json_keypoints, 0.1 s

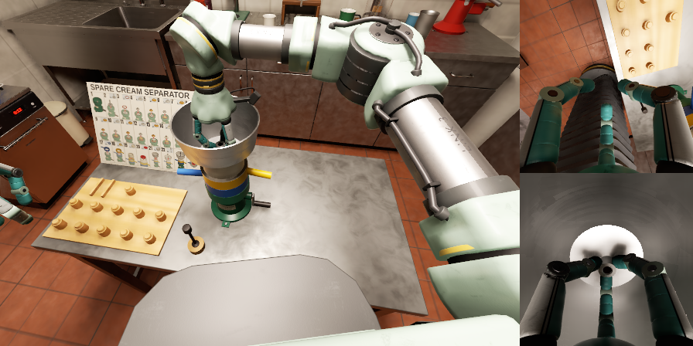R 511 50 1040, -2 -1 -100, -92 40 2, 17, tips 0 -15 145, 15 9 146, -15 8 145. L 345 417 1062, 0 0 -100, 100 -3 0, 37, tips 0 26 146, 23 -13 147, -23 -13 146. Base. Head -6 50. Camera 103 -5 1411, 64 -7 -77, -10 -99 0
{"right": {"points": [514.2, 51.2, 1159.8, 528.3, 43.0, 1039.5, 494.6, 57.8, 1040.2], "thumb": [0.0, -15.2, 144.8], "index": [15.0, 8.9, 145.7], "middle": [-14.5, 8.1, 144.9]}, "left": {"points": [344.9, 417.3, 1181.9, 373.7, 416.2, 1061.9, 316.4, 417.9, 1061.8], "thumb": [0.0, 26.4, 146.2], "index": [23.4, -13.5, 146.8], "middle": [-23.2, -13.1, 146.4]}, "base": [0.0, 0.0, 0.000], "head": [-0.103, 0.874]}

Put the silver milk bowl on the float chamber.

{"right": {"points": [514.3, 50.7, 1160.6, 528.9, 42.8, 1040.3, 494.0, 56.7, 1041.0], "thumb": [0.0, -15.9, 144.6], "index": [16.0, 9.9, 145.7], "middle": [-15.5, 9.1, 144.9]}, "left": {"points": [348.0, 386.9, 1165.3, 376.4, 386.0, 1045.3, 319.4, 387.6, 1045.3], "thumb": [0.0, 26.5, 146.2], "index": [22.9, -13.8, 146.7], "middle": [-23.3, -13.2, 146.3]}}
